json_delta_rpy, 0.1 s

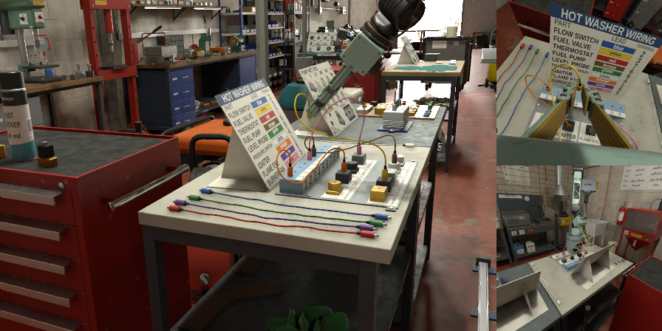R 627 -348 1079, 65 -4 -76, 8 -99 12, 14. Base. Camera 231 980 1315, 40 -87 -28, -91 -41 -3

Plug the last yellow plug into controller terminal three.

{"arm": {"position": {"x": 4.9, "y": 5.2, "z": -13.9}, "rotation": {"roll": 1.2, "pitch": 0.3, "yaw": -1.1}, "grip": 0.00}}
